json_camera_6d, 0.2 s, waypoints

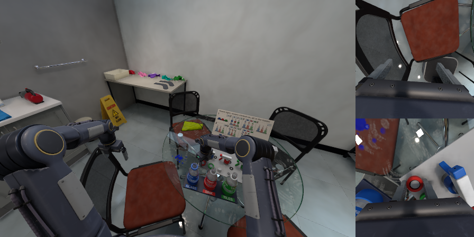R 177 310 836, 0 82 58, 81 -34 47, 39. L -355 222 687, 0 82 57, 99 7 -11, 110. Base. Camera 759, 0 -82 -57
{"right": {"position": [0.177, 0.310, 0.836], "rotation": [-0.581, -0.468, 0.666, 0.814, -0.339, 0.471], "gripper": 0.039}, "left": {"position": [-0.355, 0.222, 0.687], "rotation": [0.132, -0.568, 0.813, 0.991, 0.075, -0.109], "gripper": 0.110}, "base": [0.000, 0.000, 0.000]}

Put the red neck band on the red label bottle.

{"right": {"position": [0.178, 0.299, 0.829], "rotation": [-0.581, -0.470, 0.665, 0.814, -0.339, 0.471], "gripper": 0.034}, "left": {"position": [-0.355, 0.222, 0.687], "rotation": [0.132, -0.569, 0.812, 0.991, 0.076, -0.108], "gripper": 0.110}, "base": [0.000, 0.000, 0.000]}
